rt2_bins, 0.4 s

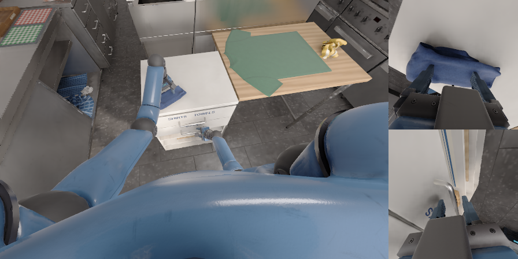R 504 -125 595, 55 35 -76, -81 0 -59, 43. L 654 59 884, 0 0 -100, 48 -88 0, 90. Base. Camera 91 -11 1525, 43 -8 -90, -18 -98 0

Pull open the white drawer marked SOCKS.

0 136 133 117 126 128 128 248 127 129 116 128 128 128 37 128 128 128
